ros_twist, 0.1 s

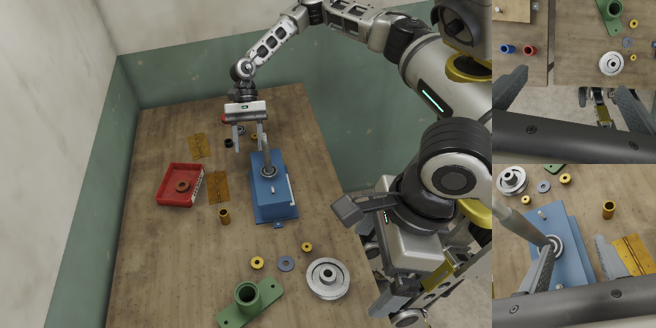R 471 -210 943, 17 69 -71, 97 -24 0, 51. L 387 310 1168, 27 -7 -96, -26 -96 0, 110. Base. Camera 542 541 1648, -5 -70 -71, -97 21 -14

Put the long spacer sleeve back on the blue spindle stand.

right_twist: {linear: {x: 0.188, y: 0.095, z: -0.070}, angular: {x: -0.01, y: 0.00, z: -0.24}}
right_gripper: {position: 0.047}
left_twist: {linear: {x: 0.000, y: 0.000, z: 0.000}, angular: {x: 0.00, y: 0.00, z: 0.00}}
left_gripper: {position: 0.110}
cmd_vel: {linear: {x: 0.000, y: 0.000}, angular: {z: 0.00}}
